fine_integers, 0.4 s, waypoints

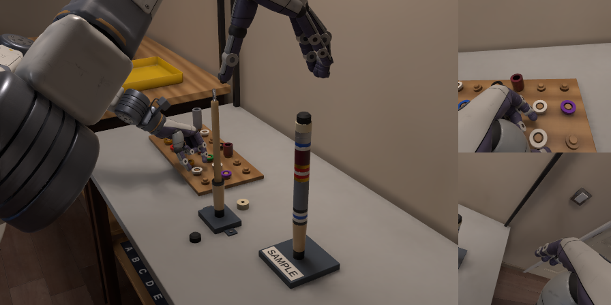R 556 -188 1226, 0 0 -100, 100 0 0, 96, tips 15 -12 123, 21 106 124, 4 106 125, -13 107 122, -28 104 102. L 520 424 792, 30 -40 -87, -80 -60 0, 26, tips 15 -18 125, 15 -75 126, 7 -43 74, -10 -41 66, -21 -39 59. Base. Camera 386 -806 1424, 16 88 -44, 98 -19 -3
55589,-18778,122634,-22203,-22208,-4,9600,1495,-1202,12307,2111,10563,12425,395,10632,12533,-1254,10667,12163,-2811,10436,10223,51953,42382,79156,25311,-12638,6730,2610,1517,-1810,12460,1482,-7525,12582,651,-4316,7397,-985,-4091,6575,-2118,-3948,5935,0,0,0

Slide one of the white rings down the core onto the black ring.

55600,-18806,122620,-22202,-22207,2,9600,1492,-1200,12307,2112,10562,12425,393,10631,12533,-1256,10666,12164,-2812,10435,10223,51944,42608,77455,25334,-12637,6725,2638,1451,-1753,12459,1485,-7612,12571,649,-4334,7347,-987,-4000,6632,-2087,-3955,5951,-2,9,0
